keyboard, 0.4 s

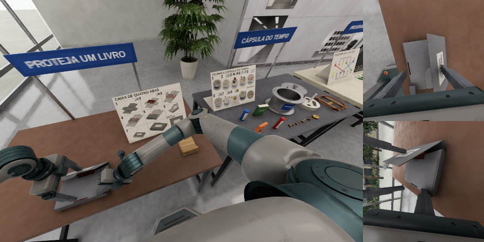R -379 640 136, -73 64 -26, 60 77 21, 0. L -478 594 161, -2 100 5, -31 -5 95, 118. Base. Camera 687, 0 74 67, 100 0 0

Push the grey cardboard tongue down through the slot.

R> d1 r1 L> d3 f26 s8 i10 j3 x7
